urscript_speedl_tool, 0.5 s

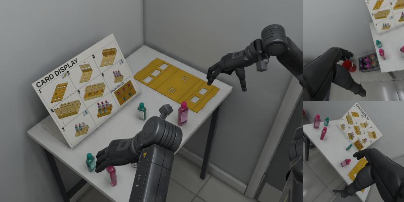R 258 760 825, 0 100 0, -95 0 32, 96, tips 15 -12 123, 24 105 124, 6 106 125, -10 40 69, -22 39 63. L -71 760 497, 0 100 0, 95 0 -32, 96, tips 15 12 123, 21 -106 124, 4 -106 125, -13 -107 122, -28 -104 102. Base. Camera 1074, 0 71 70, 100 0 0

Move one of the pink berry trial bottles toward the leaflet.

speedl(in_tool([-0.011, 0.038, 0.063, -0.38, 0.01, 0.00]), a=5) # right
rq_move(56) # right
set_thumb([0.000, 0.031, 0.002]) # right
set_index([0.000, -0.034, 0.001]) # right
set_middle([0.001, -0.031, 0.000]) # right
set_ring([0.000, 0.000, -0.005]) # right
set_little([0.001, -0.001, -0.004]) # right
speedl(in_tool([0.000, 0.000, 0.000, 0.00, 0.00, 0.00]), a=5) # left
rq_move(0) # left
set_thumb([0.000, 0.000, 0.000]) # left
set_index([0.000, 0.000, 0.000]) # left
set_middle([0.000, 0.000, 0.000]) # left
set_ring([0.000, 0.000, 0.000]) # left
set_little([0.000, 0.000, 0.000]) # left
set_base([0.000, 0.000, 0.000])
